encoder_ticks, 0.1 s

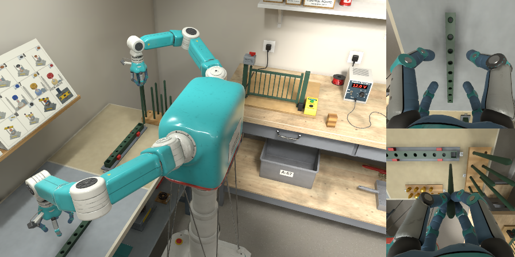R joints 95 70 -75 102 -73 94 9, 450 -277 320, 1 0 -100, -71 -70 0, 6, tips 0 -9 122, 10 0 123, 0 10 123, -9 0 123. L joints 68 95 -84 102 -81 69 66, 395 506 149, -1 0 -100, 69 72 -1, 68, tips 0 41 123, 41 0 123, 0 -41 123, -41 0 123. Torso joints 517. Base. Camera -338 1038 1132, 29 -75 -59, -94 -35 -1
3129,2843,1191,3213,1217,3112,2146,6,0,-9,122,10,0,123,0,10,123,-9,0,123,2826,3123,1089,3207,1123,2833,2803,68,0,41,123,41,0,123,0,-41,123,-41,0,123,517,0,0,2048

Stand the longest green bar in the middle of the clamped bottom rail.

3162,2769,1180,3225,1228,3096,2235,0,0,8,111,-14,0,106,0,-15,105,14,0,106,2826,3124,1089,3207,1124,2833,2803,68,0,41,123,41,0,123,0,-41,123,-41,0,123,517,0,0,2048
